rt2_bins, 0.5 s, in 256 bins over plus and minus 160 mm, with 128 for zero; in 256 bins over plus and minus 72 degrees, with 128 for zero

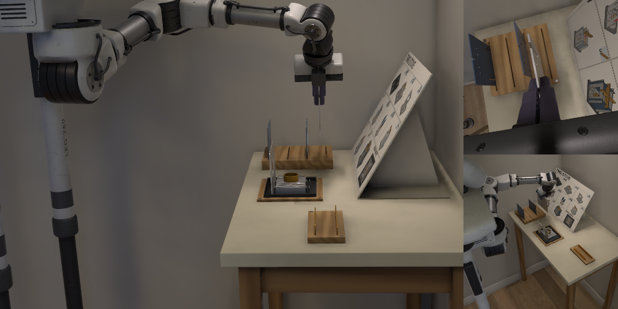R 678 427 177, -5 52 -85, 99 11 1, 2. Base. Camera 893 -1410 495, -23 95 -24, 97 22 -5

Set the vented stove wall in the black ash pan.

0 123 33 132 128 128 128 255 128 128 128
